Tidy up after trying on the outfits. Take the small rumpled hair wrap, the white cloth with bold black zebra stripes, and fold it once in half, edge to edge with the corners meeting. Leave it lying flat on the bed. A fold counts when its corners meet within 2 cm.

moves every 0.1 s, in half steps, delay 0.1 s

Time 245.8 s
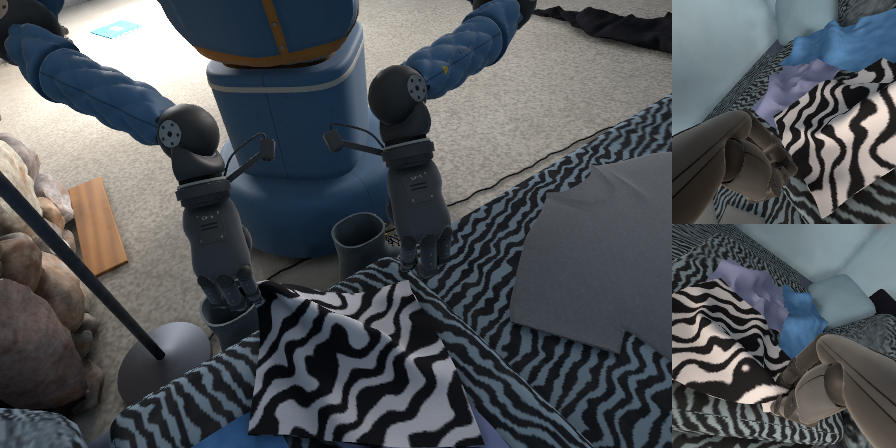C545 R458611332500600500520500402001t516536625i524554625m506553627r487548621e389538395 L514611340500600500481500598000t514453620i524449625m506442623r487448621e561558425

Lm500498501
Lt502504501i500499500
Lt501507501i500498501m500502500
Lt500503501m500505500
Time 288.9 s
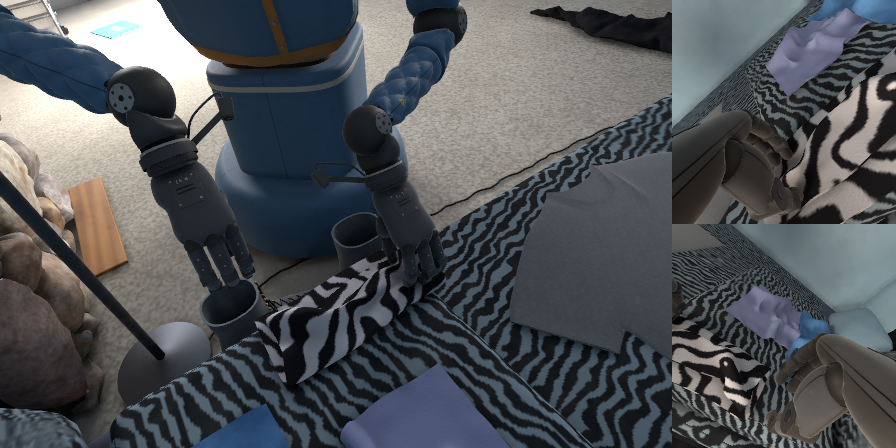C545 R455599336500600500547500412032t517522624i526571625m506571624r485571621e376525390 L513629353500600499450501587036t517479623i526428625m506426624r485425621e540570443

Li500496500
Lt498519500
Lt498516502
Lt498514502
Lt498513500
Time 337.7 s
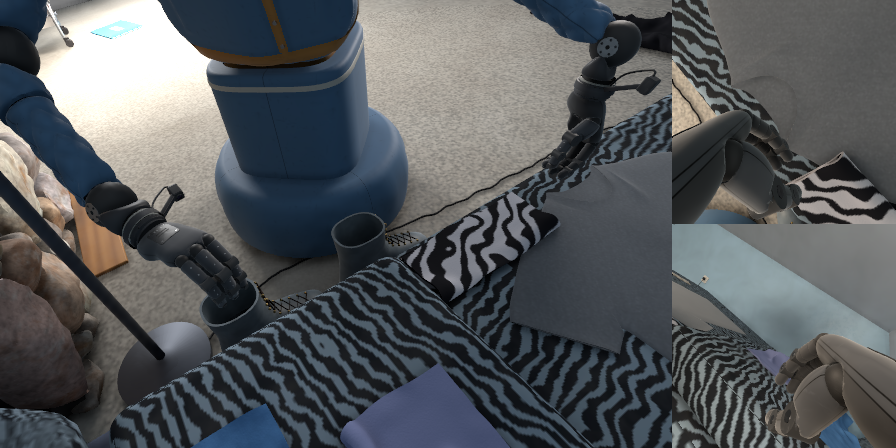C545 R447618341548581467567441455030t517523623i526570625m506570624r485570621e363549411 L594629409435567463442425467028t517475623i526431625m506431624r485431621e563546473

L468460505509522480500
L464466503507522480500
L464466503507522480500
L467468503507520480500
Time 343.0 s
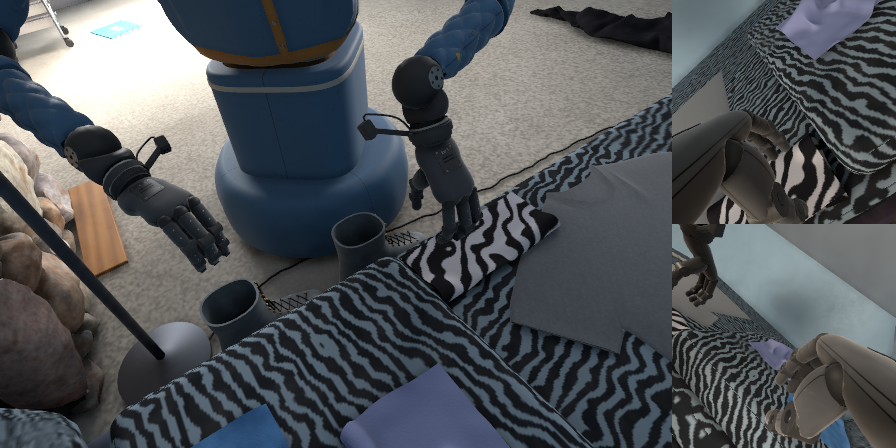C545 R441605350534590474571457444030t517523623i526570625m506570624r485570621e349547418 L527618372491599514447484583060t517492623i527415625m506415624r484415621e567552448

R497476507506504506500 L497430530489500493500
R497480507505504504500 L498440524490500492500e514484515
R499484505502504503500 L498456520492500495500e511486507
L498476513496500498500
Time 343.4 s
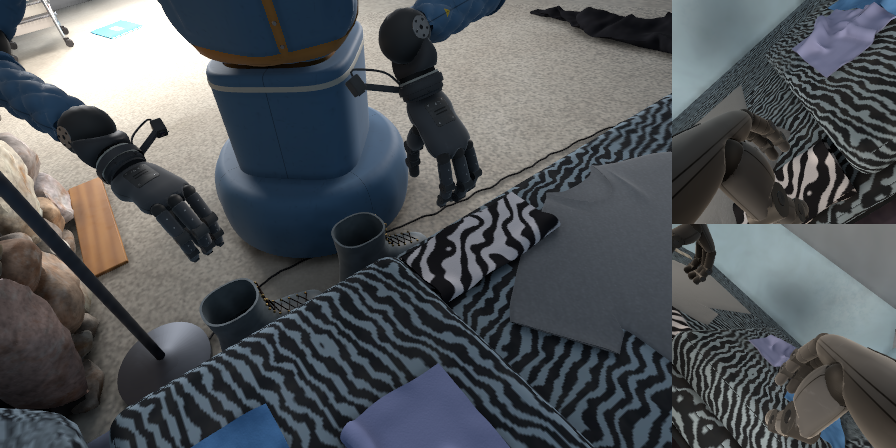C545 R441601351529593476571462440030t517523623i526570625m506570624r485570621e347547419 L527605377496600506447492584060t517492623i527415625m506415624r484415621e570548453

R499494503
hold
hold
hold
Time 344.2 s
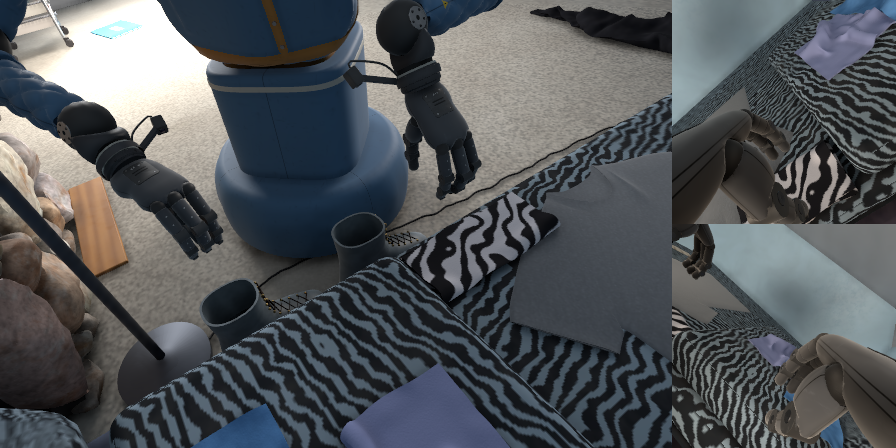C545 R441601351529593476571462440030t517523623i526570625m506570624r485570621e347547419 L527604378496600506447493584060t517492623i527415625m506415624r484415621e570548453

hold
hold
hold
hold
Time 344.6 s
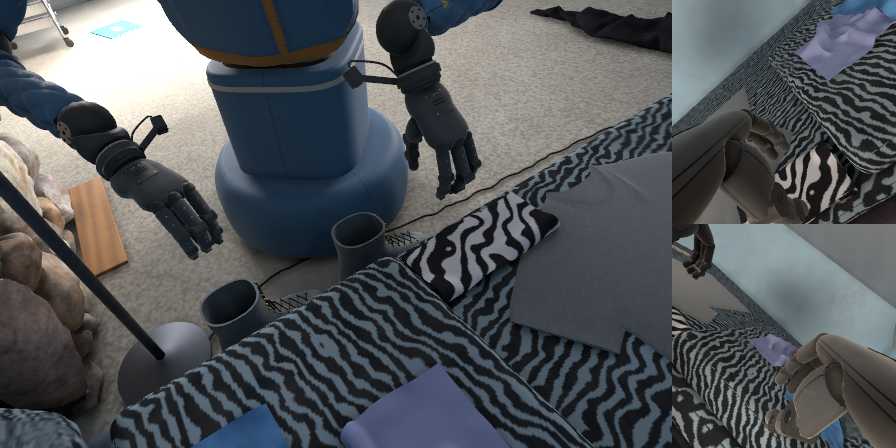C545 R441601351529593476571462440030t517523623i526570625m506570624r485570621e347547419 L527604378496600506447493584060t517492623i527415625m506415624r484415621e570548453

done
